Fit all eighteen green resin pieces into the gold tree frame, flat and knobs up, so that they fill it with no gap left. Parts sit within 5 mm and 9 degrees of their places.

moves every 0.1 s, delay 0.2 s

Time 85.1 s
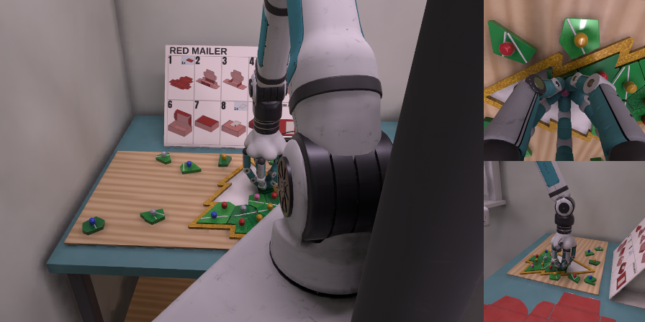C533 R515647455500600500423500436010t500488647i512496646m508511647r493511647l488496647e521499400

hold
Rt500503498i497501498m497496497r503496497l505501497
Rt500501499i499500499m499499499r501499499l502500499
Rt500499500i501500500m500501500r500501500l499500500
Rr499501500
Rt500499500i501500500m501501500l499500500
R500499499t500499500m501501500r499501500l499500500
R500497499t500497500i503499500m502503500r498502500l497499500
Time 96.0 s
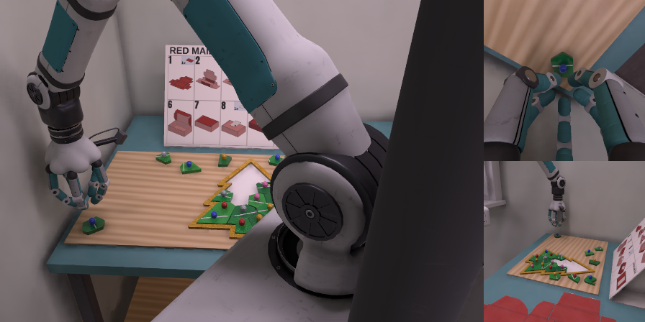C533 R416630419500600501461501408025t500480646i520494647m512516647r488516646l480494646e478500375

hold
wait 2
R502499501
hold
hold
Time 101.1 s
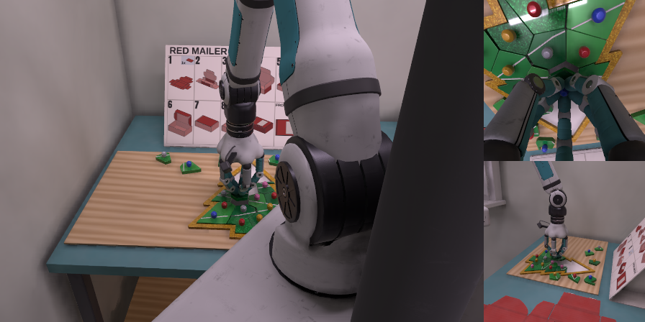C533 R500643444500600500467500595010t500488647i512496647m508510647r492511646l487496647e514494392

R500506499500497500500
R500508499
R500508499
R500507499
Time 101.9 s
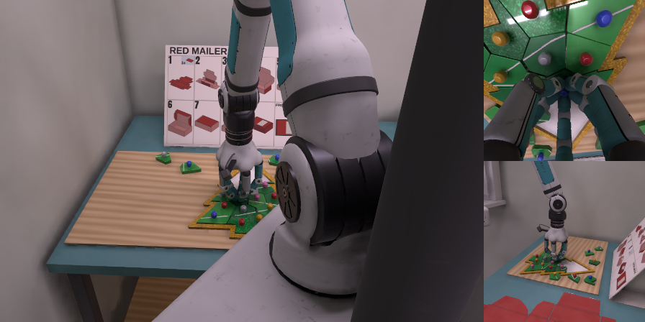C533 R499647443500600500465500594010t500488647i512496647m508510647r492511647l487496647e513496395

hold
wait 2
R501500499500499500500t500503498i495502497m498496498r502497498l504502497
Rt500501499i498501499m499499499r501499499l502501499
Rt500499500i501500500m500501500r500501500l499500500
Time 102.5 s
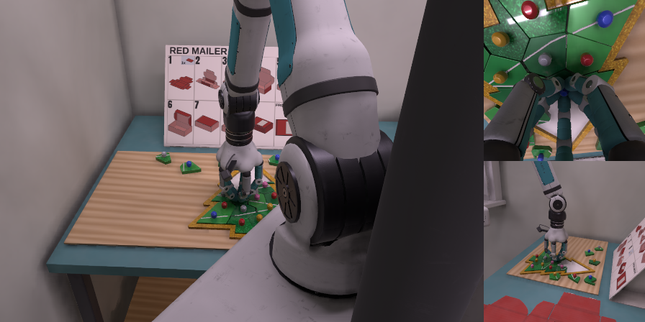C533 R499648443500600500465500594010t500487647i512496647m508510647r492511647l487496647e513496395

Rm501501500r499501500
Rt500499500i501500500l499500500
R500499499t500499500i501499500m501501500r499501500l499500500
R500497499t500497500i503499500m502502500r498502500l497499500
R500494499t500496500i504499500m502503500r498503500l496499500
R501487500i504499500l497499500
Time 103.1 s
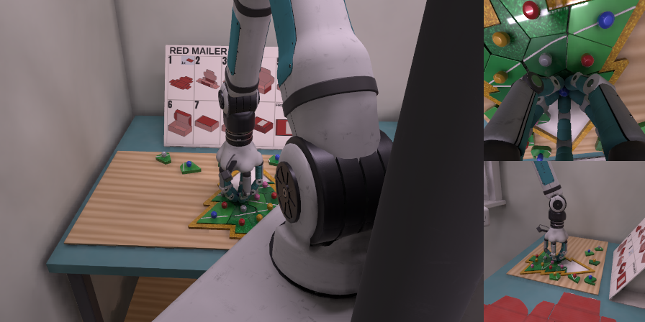C533 R499648443500600500464500593014t500486647i513496647m509512647r491512647l486496647e513496395

R501478501t500499500i501499500m500501500r500501500l499500500
R499470505500496501500t500497500i503499500m502503500r498502500l497499500
R497467510500491501500r499502500l498499500
R495474518500486500500
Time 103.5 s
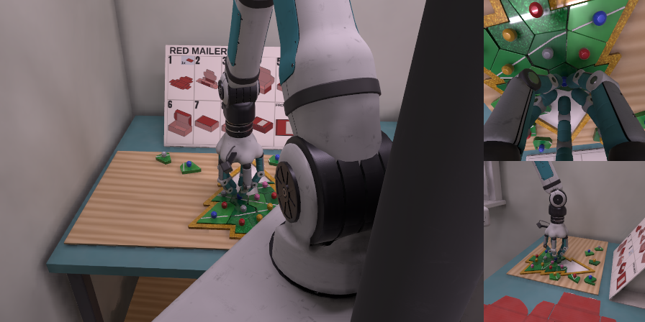C533 R499639444500600500462500593020t500482647i517495647m511514647r489515647l483495647e514492389

R494485525500481500500
R492492534500474500500
R490494540500469500500
R489497543500467500500
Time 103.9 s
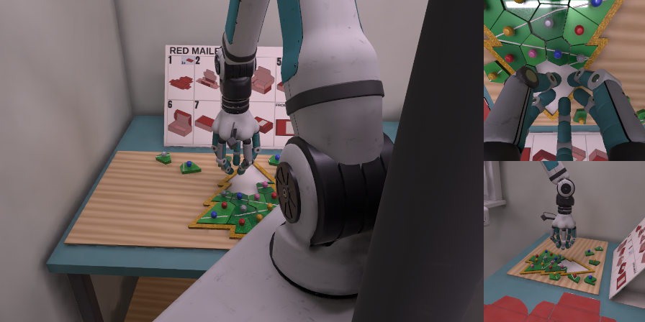C533 R496631455500600500438500578025t500480647i519494647m512517647r488517647l481494647e514492390

R488499543500467500500
R489501543501466500500
R489503542501467500500
R491506536501472500500
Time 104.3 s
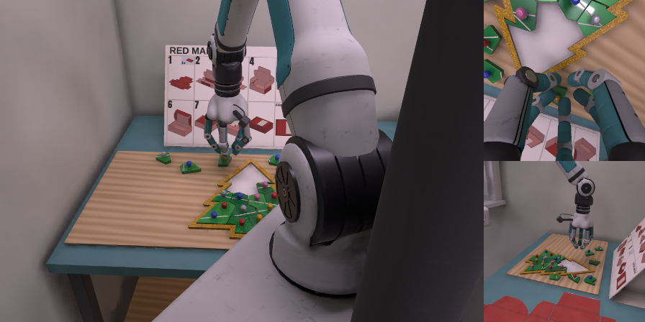C533 R491631474500600499408500539025t500480647i519494647m512517647r488517647l481494647e511501400

R492506528501477500500
R495497520501483500500
R496489514501489501500
R499489507501494501500
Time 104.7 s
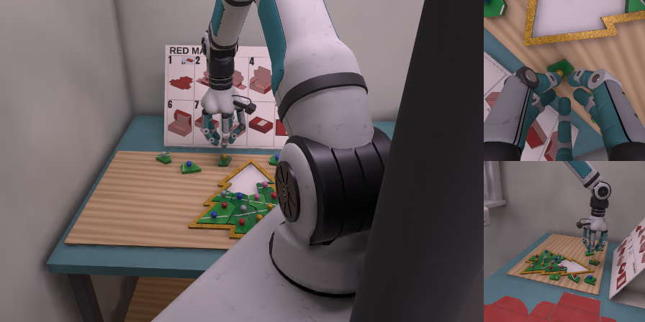C533 R488633486500600499400500506025t500480647i519494647m512517647r488517647l481494647e509509407

hold
R500499499500500500500
hold
hold
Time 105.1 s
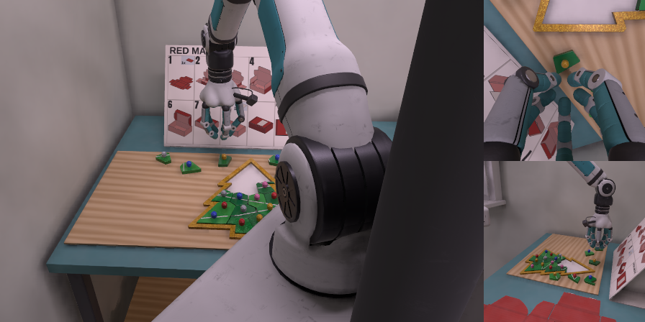C533 R487630489500600500400500499025t500480647i519494647m512517647r488517647l481494647e509510408

hold
hold
R500498498
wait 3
R503514497
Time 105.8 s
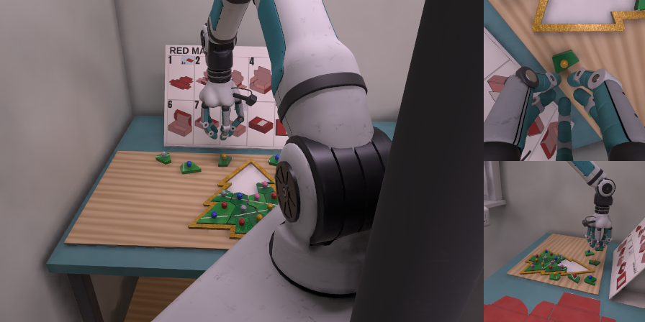C533 R487630489500600500400500499025t500480647i519494647m512517647r488517647l481494647e509510408

R505529496
R505536496
R503532498t500502500i497501500m498497500r501498500l502501500
R501524498t500505500i494502500m496495500r503495500l505502500
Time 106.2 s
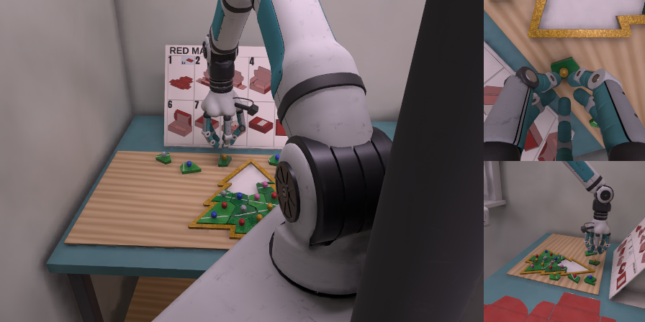C533 R488638488500600500400500499025t500480647i519494647m512517647r488517647l481494647e509512410

R501514498t500505500m496495499
R500505499t500505500i494502499m496494499r503495500l506502500
Rt500505500i493502499m496495499r504495499l506502499
Rt500505500m497496500r504495500l506502500
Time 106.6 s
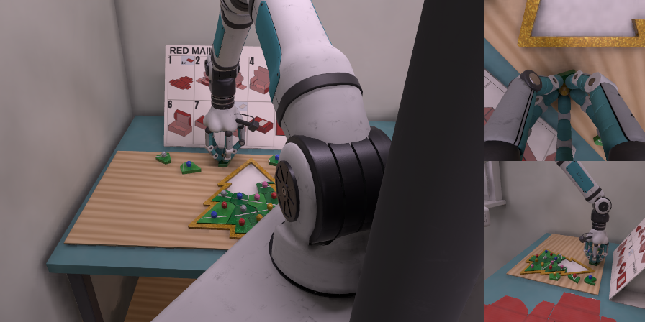C533 R488648488500600500400500499016t500484647i514496647m509513647r491513647l485495647e508518413

Rt500502499i498500499m499499499r501499499l502500499
Rt500504497i494502496m496495496r504495496l507502496
Ri493502495m496494495r504494495l507502495
hold
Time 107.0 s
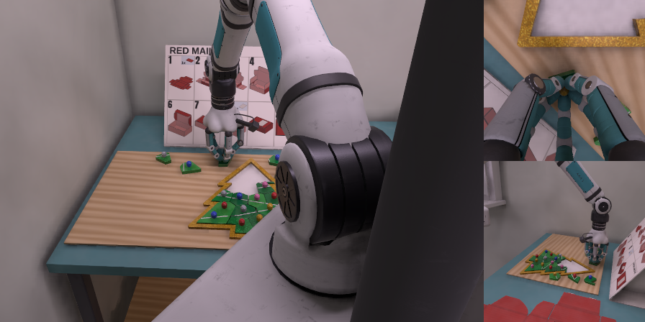C533 R488648488500600500400500499011t500486647i512496648m508511648r492511648l487496648e508518413

R501498499m497495497r504495497
R501493499i494502497
R501486499
R501476498500502500500
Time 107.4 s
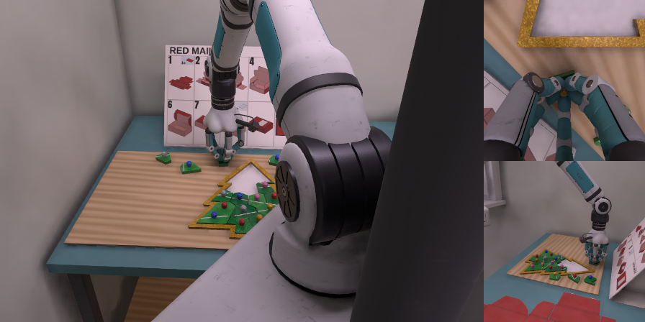C533 R488648488500600500400500499010t500487646i512496647m508510646r492510647l487496647e508518413

R502469497500505500500
R504474495500513500500
R507485493500522500500
R511493490500532500500
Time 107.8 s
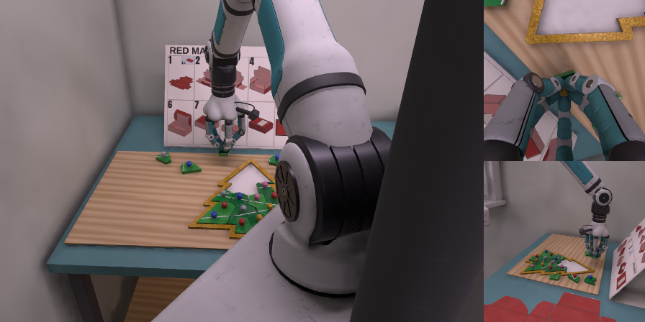C533 R489637487500600500400500505010t500487646i512496647m508510647r492510647l487496647e510512410

R513495489500538500500
R514495488500540500500
R514495487499541500500
R514496487499541500500
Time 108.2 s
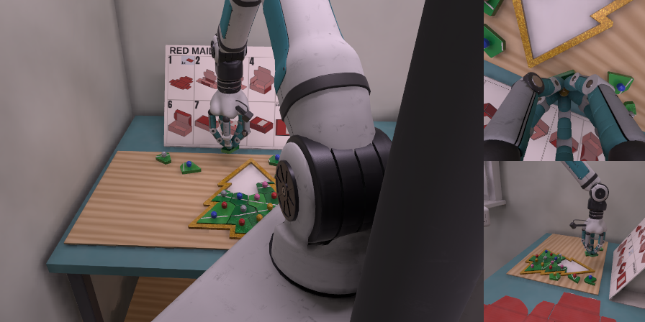C533 R494634483500600500418500557010t500487646i512496647m508510647r493510647l487496647e513506406

R514497487500541500500
R514498488500541500500
R514499487500541500500
R514499487500541500500
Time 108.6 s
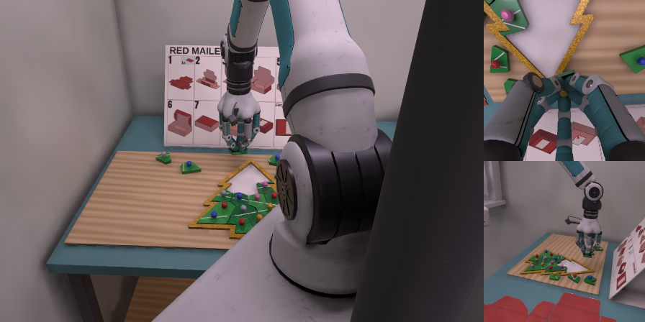C533 R500633478500600500459500591010t500487646i512496647m508510647r493510647l487496647e515503403

R514500487500541500500i494503496m496496497r502495497l506502497
R514501488499541500500
R514503488499541500500
R513504487500541499500
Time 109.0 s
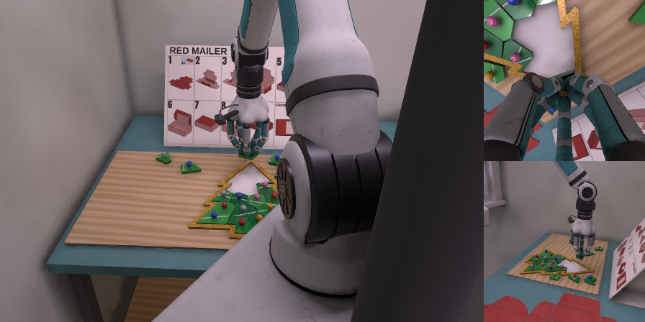C533 R506634472500600500526500596010t500487646i512496647m507510647r492510647l487496647e518500400

R513503487500540499500
R512504489500534500500
R510507492500527500500
R506515494500517500500
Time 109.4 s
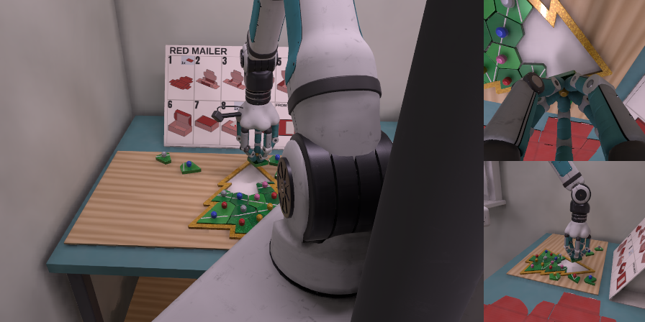C533 R511635468500600500571500571010t500487646i512496646m507510646r492510647l487496647e520499399

R503520496501508500500
R501514498
R500504499500500500500
hold
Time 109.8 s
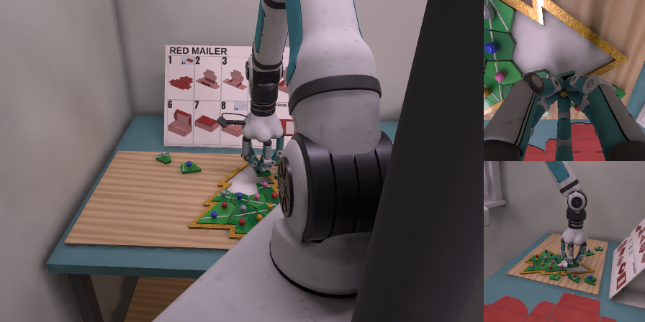C533 R513643466500600500584500554010t500487646i512496646m507510646r492510647l487496647e521501402

hold
R501502500
R501506500
R501508500
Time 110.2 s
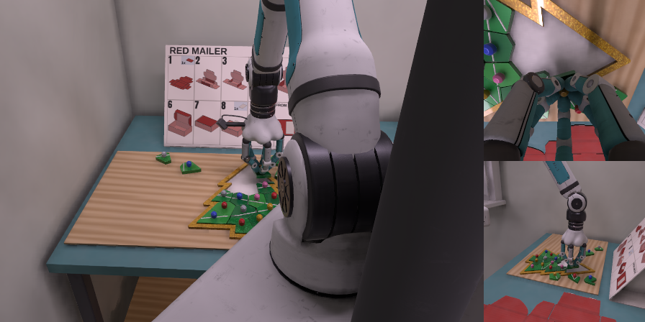C533 R513643466500600500584500554010t500487646i512496646m507510646r492510647l487496647e521502402

R501508499i494502497m497495497r504495497l506503496
R502506498
R503504498
R503502498
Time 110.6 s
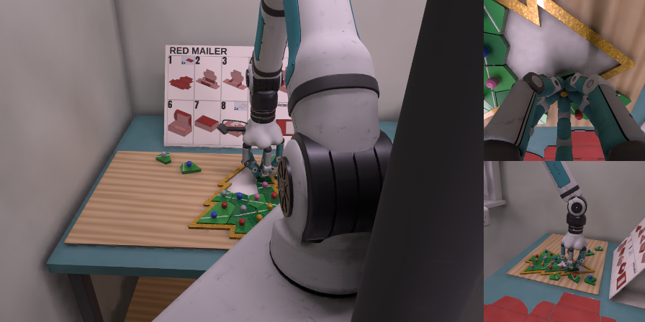C533 R513647466500600500584500554010t500487646i512496646m507510646r492510647l487496647e520503404

R501501498
hold
hold
hold
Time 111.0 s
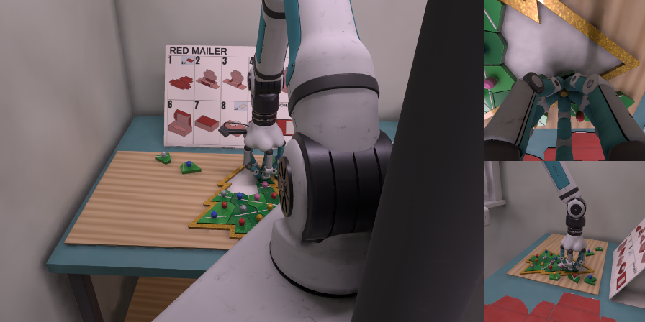C533 R514648466500600500584500554010t500487646i512496647m507510646r492511647l487496647e521504405

Rt500502500i497501499m498498499r502497499l503501499
Rt500499500i499500500m499500500r500499500l501500500
Ri501500500m500501500r500501500l499500500
Rm501501499r500501499
Rt500499499i501500499r499501499l499500499
Ri501499500m501501500r499501500l499500500
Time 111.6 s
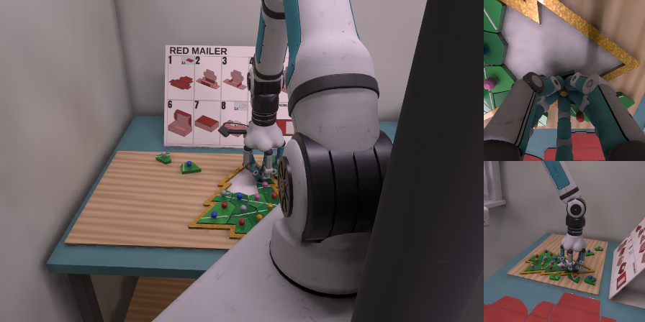C533 R514648466500600500584500554012t500486647i513496647m508511647r492511647l486496647e521504405

R501497499t500497500i503499500m502502500r498503500l497499500
R501494499
R501486499i503499500m502502500
R501478500t500499500m501502500
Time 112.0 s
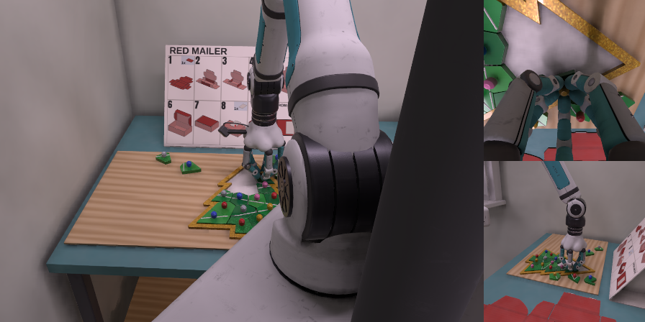C533 R514647466500600500584500554015t500484646i514495647m509512646r491513647l485496647e521504405

R503470503500501500500t500497500i504499500m502503500r498502500l497499500
R506466507500503500500i503499500
R509473514500504500500
R513485519500505500500
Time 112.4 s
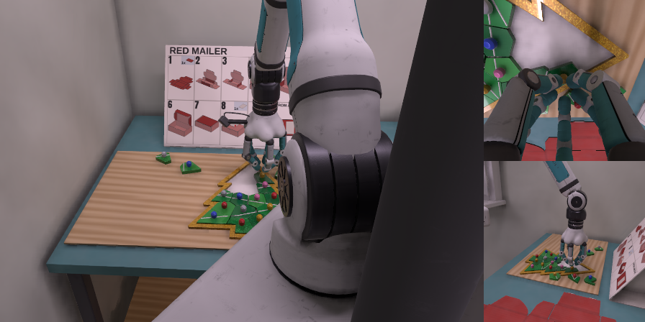C533 R515637467500600500585500553022t500481646i518494647m511515646r489515647l482495647e522498399

R517494525500506500500
R520499529500507500500
R519503527500507500500
R515505522500506500500
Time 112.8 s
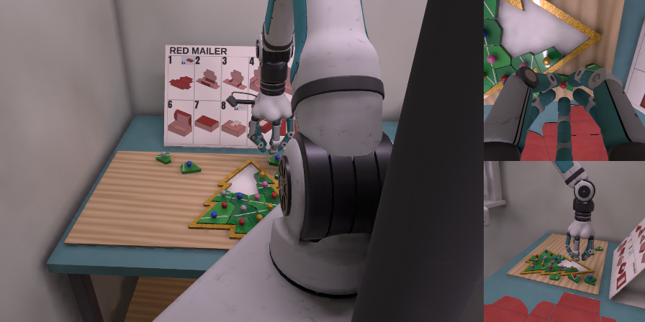C533 R521632476500600500589500546024t500480646i519494647m512516646r488516647l480494647e525501402

R511498516501504500500
R508490510501502500500
R504489504
hold
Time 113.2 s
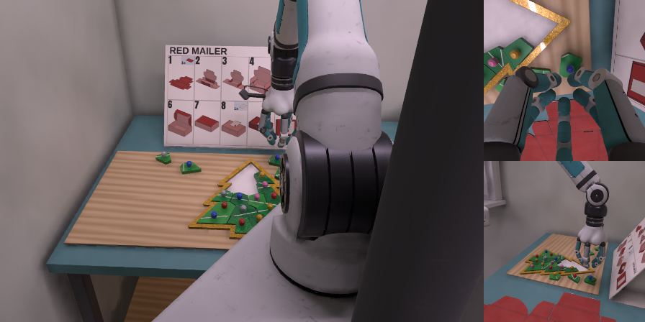C533 R527632486500600500592500539024t500480646i519494647m512516646r488516647l480494647e528505406

hold
hold
R497513500
R495528500
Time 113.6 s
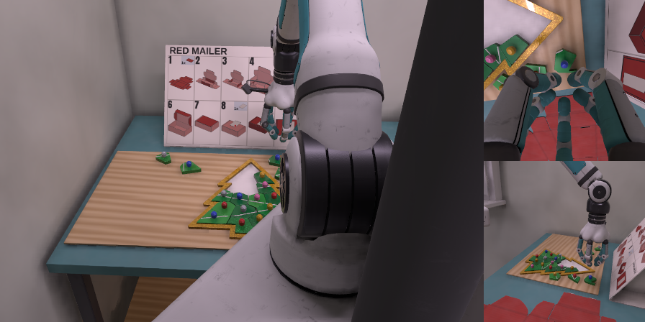C533 R527630487500600500592500539025t500480646i519494647m512516646r488516647l480494647e528505406

R495536500
R497533500t500501500i498501500m499499500r501499500l502500500
R499524499t500505500i495502500m497497500r503496500l505501500
R500513499
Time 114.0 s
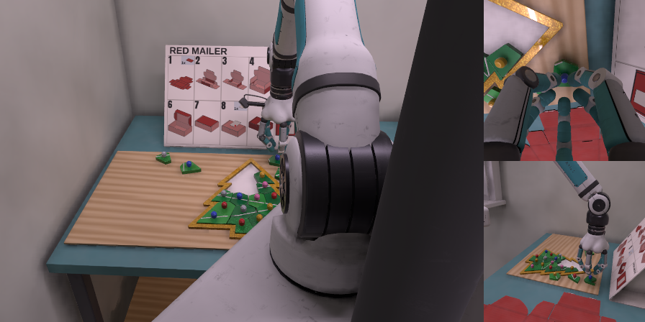C533 R526642487500600500592500539024t500480646i519494647m512516646r488516647l480494647e527510411

R500505498t500505500i494502500m497496500r503496500l506502500
Rt500505500i494501499m497496500r504496499l506502499
Rt500504500i494501499m497496500r503496499l506502499
Rt500505500i494502500m497496500r503496500l506502500
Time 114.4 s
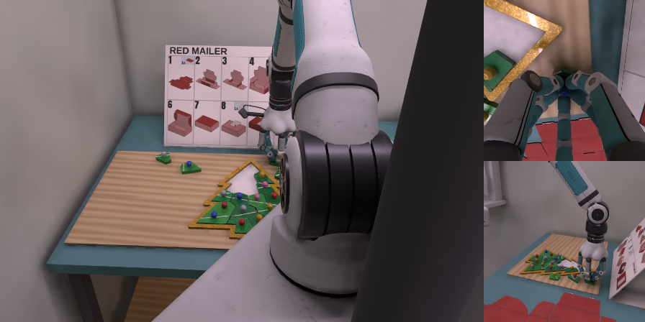C533 R525648487500600500592500539015t500485646i514496647m509513647r491512647l486495647e527514414

Rt500501499i496501498m498497498r502497498l504501498
Rt500503497i494502495m497495496r504495496l506502495
Ri494502495l506502495
R501498499m497496497
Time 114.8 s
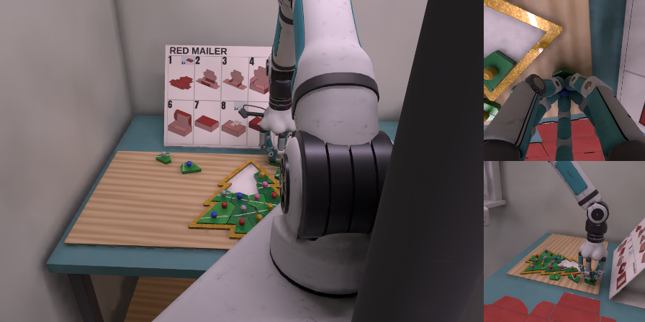C533 R525648487500600500592500539011t500487647i512496647m508511647r492511647l488496647e527514413

R501493499
R500486499t500503499r503496498
R498475498500498500500
R497469495500495500500
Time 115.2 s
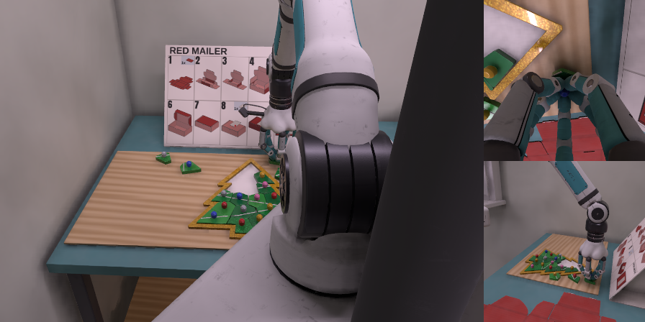C533 R526646487500600500592500539010t500487646i512496647m508511646r492511646l488496646e527514413

R492474490500487500500
R487484484500479500500
R481490479500470500500
R477493475500464500500
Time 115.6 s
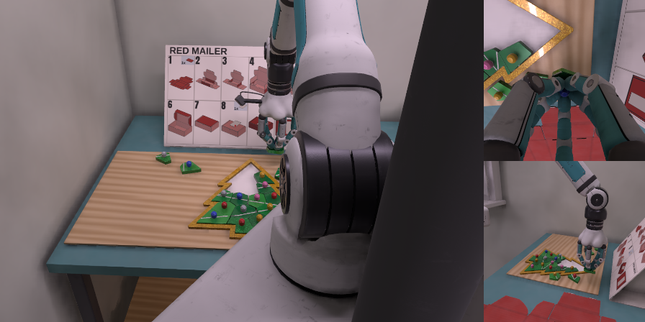C533 R522635483500600500583500555010t500487646i512496647m508511646r492511647l488496646e525505407

R476495473500461500500
R476496473500461500500
R476498473500461500500
R476501473499461500500
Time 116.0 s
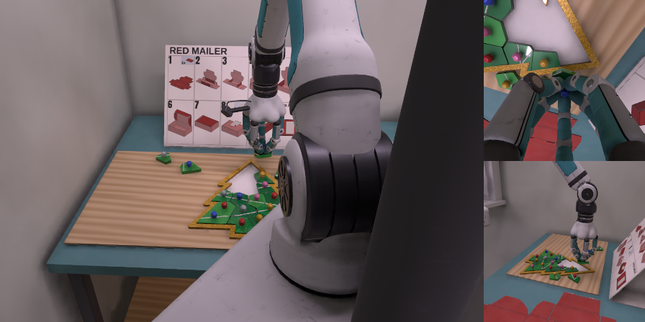C533 R512633473500600500541500591010t500487646i512496647m508511646r492511647l488496646e521499400

R476503473499461500500
R476504474500462500500
R480506477500467500500
R485509482500474500500
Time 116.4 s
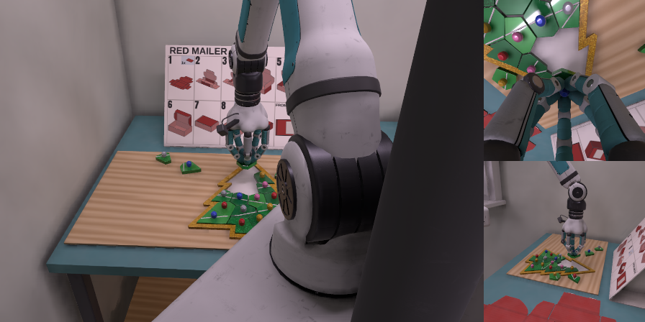C533 R503634463500600500492500600010t500487646i512496647m508511646r492511647l488496646e517497396

R491516489500484501500
R496520494499492501500
R499514498
R500504499500500500500
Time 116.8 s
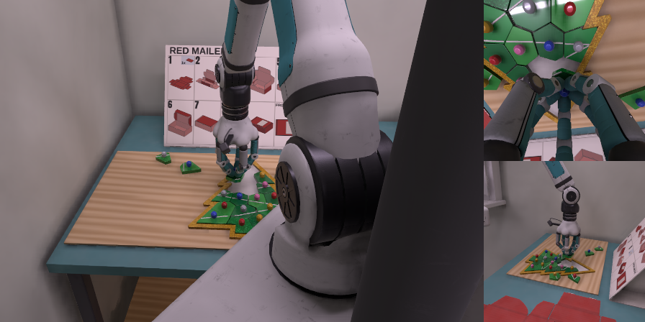C533 R497640456500600500460500591010t500487646i512496647m508511646r492511647l488496646e513496395

hold
R501499499
hold
hold
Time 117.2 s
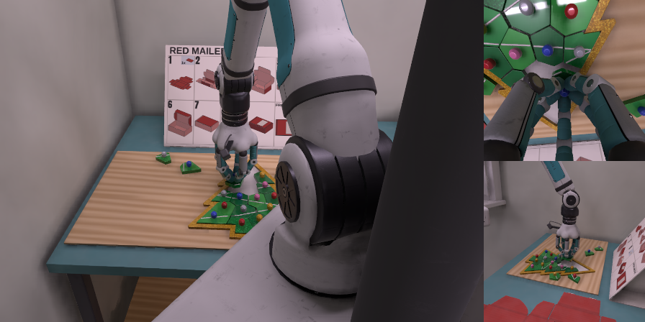C533 R497643456500600500459500591010t500487646i512496647m508511646r492511647l488496646e513498397

hold
R501499500r503495497l505501498
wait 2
R500500499
hold
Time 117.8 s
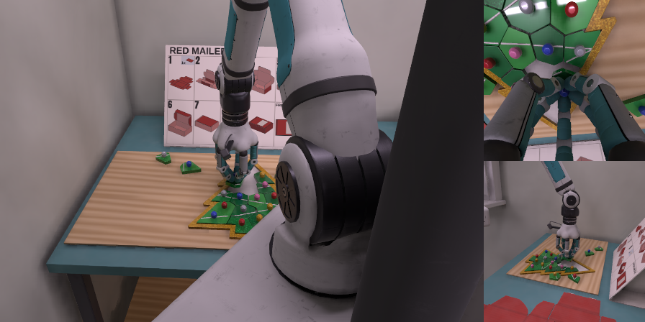C533 R497643456500600500459500591010t500487646i512496647m508511646r492510647l488496647e513498398

R500501499501499500500
R501504499501498500500
R501507498500498500500
R501508499
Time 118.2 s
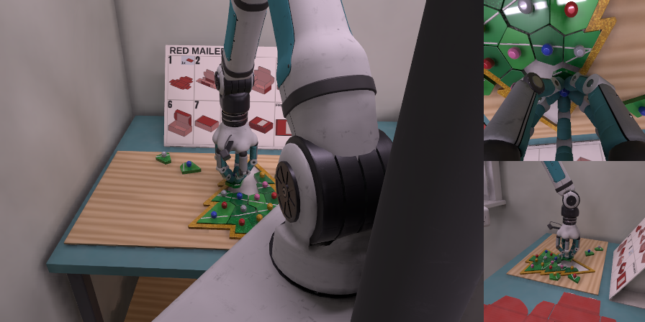C533 R497643456500600500458500591010t500487646i512496647m508511646r492510647l488496647e512499398

R500507499
R498505498
R497503498
R499501498
